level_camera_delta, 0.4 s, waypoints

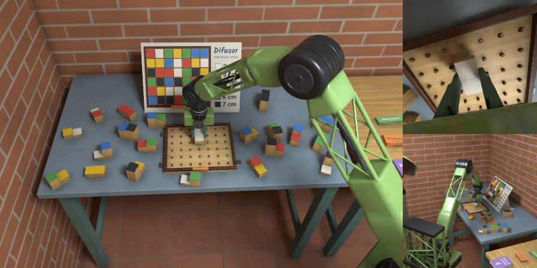R -3 1040 909, 0 100 0, 100 0 4, 34. Base. Camera 1074, 0 75 66, 100 -1 0

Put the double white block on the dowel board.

R499511500500500500466 B500500500
